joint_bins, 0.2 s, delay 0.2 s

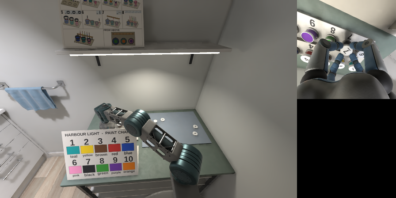R joints 0 -58 59 51 9 63 -19, 547 452 870, 12 6 -99, 36 93 10, 34, tips 0 -26 157, 26 0 157, 0 26 157, -26 0 157. Torso joints 578. Base. Camera 27 162 1566, 81 -1 -59, -2 -100 0

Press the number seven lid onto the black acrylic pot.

127 129 130 127 128 127 128 17 128 128 128 128 128 128 128 128 128 128 128 128 128 128 128 128
